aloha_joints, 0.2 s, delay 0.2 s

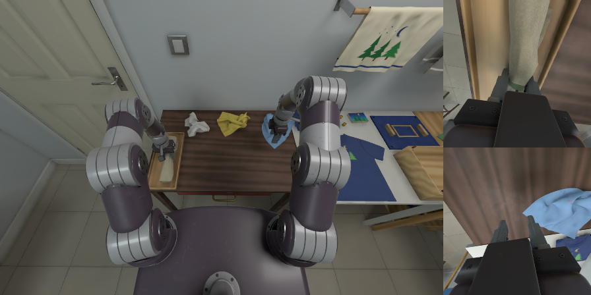R joints 9 49 9 84 0 37 -97, 524 -259 914, 0 0 -100, 100 -2 0, 42. L joints 12 46 37 73 0 23 -13, 472 279 812, 1 0 -100, -1 -100 0, 34. Torso joints 754. Base. Head 0 57. Camera 14 0 1616, 54 0 -84, 0 -100 0
[0.217, 0.809, 0.649, 1.266, 0.001, 0.409, -0.225, 0.37, 0.150, 0.863, 0.161, 1.464, -0.002, 0.649, -1.701, 0.45, 0.754, 0.000, 0.000, 0.000, 0.002, 1.001]

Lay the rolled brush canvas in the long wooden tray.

[0.211, 0.831, 0.649, 1.253, 0.004, 0.403, -0.222, 0.34, 0.149, 0.866, 0.160, 1.461, -0.002, 0.651, -1.701, 0.45, 0.753, 0.000, 0.000, 0.000, 0.003, 1.001]
